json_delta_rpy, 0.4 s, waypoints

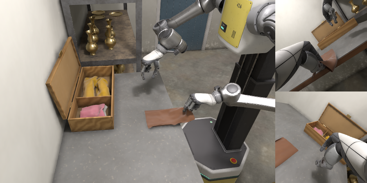R 544 50 153, 7 9 -99, 98 17 9, 22, tips 14 24 134, 16 77 136, 7 47 80, -11 43 72. L 376 223 47, 54 -2 -84, -84 3 -54, 0, tips 17 -40 135, 18 -56 136, 7 -48 69, -11 -45 61. Base. Camera 710 924 742, -9 -78 -61, -99 12 0

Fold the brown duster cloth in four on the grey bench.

{"right": {"position": {"x": 0.1, "y": -0.1, "z": 0.0}, "rotation": {"roll": -0.2, "pitch": 0.4, "yaw": 0.0}, "thumb": {"thumb_x": 0.3, "thumb_y": 0.0, "thumb_z": 0.0}, "index": {"index_x": -0.1, "index_y": -0.4, "index_z": 0.0}, "middle": {"middle_x": -0.1, "middle_y": -0.3, "middle_z": -0.5}, "ring": {"ring_x": 0.0, "ring_y": 0.4, "ring_z": -0.2}}, "left": {"position": {"x": -4.0, "y": 0.8, "z": 26.9}, "rotation": {"roll": 0.4, "pitch": 7.7, "yaw": 0.4}, "thumb": {"thumb_x": 3.0, "thumb_y": -24.1, "thumb_z": -9.7}, "index": {"index_x": 4.8, "index_y": 23.5, "index_z": -10.7}, "middle": {"middle_x": 0.0, "middle_y": -0.5, "middle_z": -0.6}, "ring": {"ring_x": 0.4, "ring_y": -1.6, "ring_z": -0.6}}, "base": {"forward": 0.5, "left": 0.0, "turn_left": 0.0}}
